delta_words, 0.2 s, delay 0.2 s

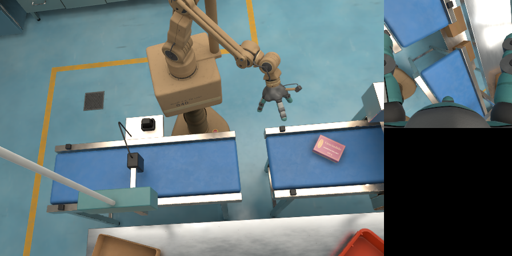R 229 1269 605, 19 82 -55, -76 -23 -61, 133, tips 0 -80 120, 70 40 120, -70 40 120. Camera 1707, -11 92 38, 99 12 0

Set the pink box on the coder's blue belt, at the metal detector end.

R right 102 down 31 near 17 ccw 17 tipleft 1
